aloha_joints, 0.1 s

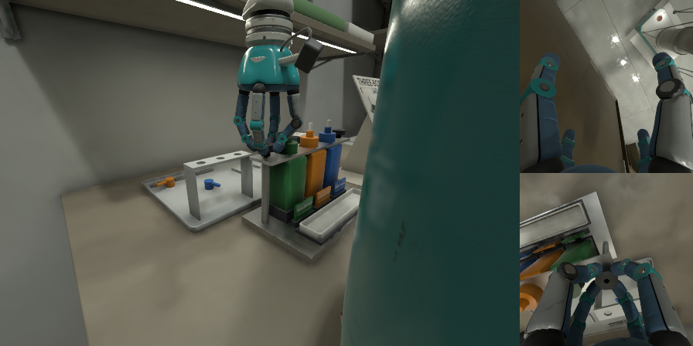R joints 90 105 -85 143 -77 77 -136, 273 -354 152, 0 2 -100, 98 19 0, 20, tips 0 -15 123, 16 0 123, 0 18 123, -18 0 123. L joints 84 96 -58 114 -66 103 -48, 359 397 278, 0 0 -100, 0 -100 0, 126, tips 0 73 123, 73 0 123, 0 -73 123, -73 0 123. Torso joints 479. Base. Head -60 20. Camera 124 -80 223, 47 -81 -35, -86 -51 0
[1.469, 1.669, -1.015, 1.988, -1.159, 1.792, -0.843, 1.00, 0.000, 0.073, 0.123, 0.073, 0.000, 0.123, 0.000, -0.073, 0.123, -0.073, 0.000, 0.123, 1.570, 1.834, -1.492, 2.501, -1.341, 1.349, -2.380, 0.16, 0.000, -0.015, 0.123, 0.016, 0.000, 0.123, 0.000, 0.018, 0.123, -0.018, 0.000, 0.123, 0.479, 0.000, 0.000, 0.000, -1.039, 0.357]

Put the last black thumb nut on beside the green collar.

[1.469, 1.668, -1.015, 1.989, -1.160, 1.792, -0.842, 1.00, 0.000, 0.073, 0.123, 0.073, 0.000, 0.123, 0.000, -0.073, 0.123, -0.073, 0.000, 0.123, 1.482, 1.833, -1.397, 2.499, -1.340, 1.354, -2.109, 0.04, -0.001, 0.001, 0.114, -0.007, 0.001, 0.109, -0.004, -0.006, 0.109, 0.001, 0.001, 0.113, 0.479, 0.000, 0.000, 0.000, -1.039, 0.357]
